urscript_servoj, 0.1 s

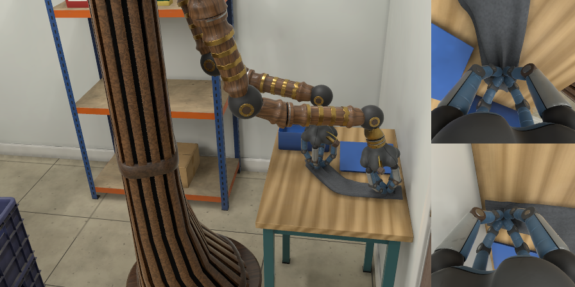R joints -17 11 29 73 -10 -67 -119, 675 -329 26, 25 -12 -96, -31 93 -19, 3, tips 0 -12 177, 15 1 177, 0 10 176, -13 1 176. L joints -47 14 12 69 -3 -83 89, 516 -106 23, 0 0 -100, -60 -80 0, 4, tips 0 13 177, 13 -2 177, 0 -11 176, -14 -1 177. Torso joints 645. Base. Camera -151 -1576 1054, 16 85 -50, 97 -22 -7
servoj([-0.3022, 0.1961, 0.5096, 1.2766, -0.1705, -1.1772, -2.0844]) # right
rq_move(251) # right
set_thumb([0.000, -0.012, 0.177]) # right
set_index([0.015, 0.001, 0.177]) # right
set_middle([0.000, 0.010, 0.176]) # right
set_ring([-0.013, 0.001, 0.176]) # right
servoj([-0.8255, 0.2485, 0.2035, 1.2034, -0.0506, -1.4423, 1.5616]) # left
rq_move(249) # left
set_thumb([0.000, 0.013, 0.177]) # left
set_index([0.013, -0.002, 0.177]) # left
set_middle([0.000, -0.011, 0.176]) # left
set_ring([-0.014, -0.001, 0.177]) # left
set_torso([0.645])
set_base([0.000, 0.000, 0.0000])

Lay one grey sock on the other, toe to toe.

servoj([-0.3040, 0.1914, 0.5072, 1.2811, -0.1764, -1.1636, -2.0787]) # right
rq_move(195) # right
set_thumb([0.000, -0.033, 0.178]) # right
set_index([0.036, 0.000, 0.179]) # right
set_middle([0.000, 0.035, 0.179]) # right
set_ring([-0.035, -0.001, 0.178]) # right
servoj([-0.8240, 0.2436, 0.2040, 1.2107, -0.0501, -1.4447, 1.5593]) # left
rq_move(194) # left
set_thumb([0.000, 0.035, 0.178]) # left
set_index([0.035, 0.001, 0.179]) # left
set_middle([0.000, -0.036, 0.179]) # left
set_ring([-0.035, 0.000, 0.178]) # left
set_base([0.000, 0.000, -0.0002])
